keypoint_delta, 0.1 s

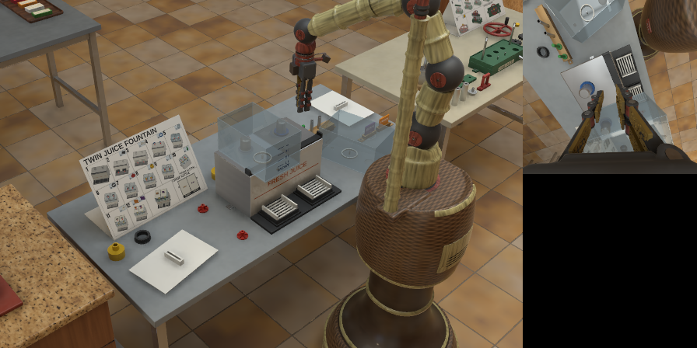R 152 1260 2060, -1 100 -1, 38 -1 -93, 26. Base. Camera 1616, 1 61 79, 100 -1 0

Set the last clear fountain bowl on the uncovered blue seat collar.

R516510509519501505485501499 B500500500
